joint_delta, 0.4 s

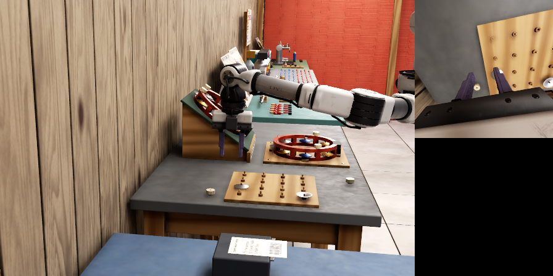R joints -57 96 81 81 85 99 66, 804 162 99, 1 -1 -100, -100 2 -1, 42. Torso joints 560. Base. Camera 753 1609 490, 8 -97 -23, -100 -9 1

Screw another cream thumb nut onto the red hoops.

R542502524316523487471500 B500500500
